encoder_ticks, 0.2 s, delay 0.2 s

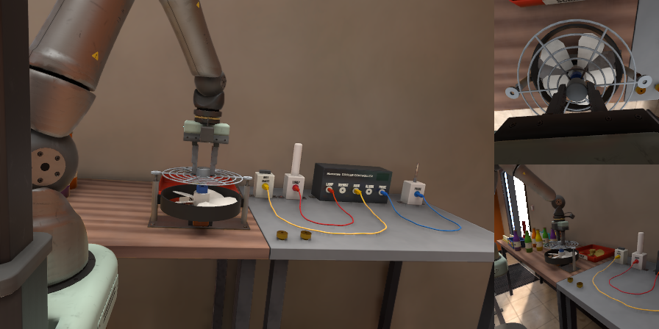R joints 51 18 19 114 -7 49 -28, 405 -255 946, 0 0 -100, 0 -100 0, 35. Torso joints 474. Base. Camera -460 -207 1130, 97 -18 -18, -17 -98 9
2631,2252,2262,3342,1966,2611,1726,35,474,0,0,2048

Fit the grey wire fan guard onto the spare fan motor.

2629,2258,2260,3346,1963,2601,1728,24,475,0,0,2048
